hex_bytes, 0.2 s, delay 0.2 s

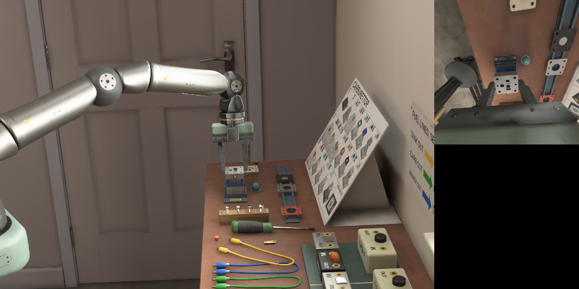R 8 760 1836, 0 98 -20, 100 0 -1, 50. Base. Camera 845, -2 35 94, 100 5 0

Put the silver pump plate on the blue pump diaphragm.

80D804840800800800966800800800
